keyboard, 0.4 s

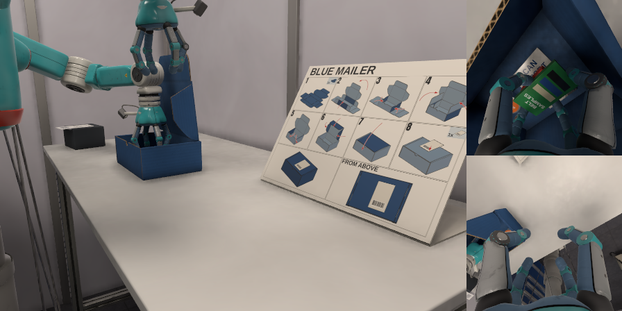R -141 -19 760, 6 100 5, -76 8 -65, 60, tips 0 -37 123, 36 0 123, 0 36 123, -36 0 123. L -233 203 1033, 1 100 0, -52 0 86, 84, tips 0 51 123, 31 0 123, 0 -47 123, -27 0 123. Base. Camera 244, 0 21 98, 100 2 0

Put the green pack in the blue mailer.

R> d3 r3 s1 q1 L> f1 z7 thumb 0 18 1 index 23 3 7 middle 0 -22 3 ring -21 3 7
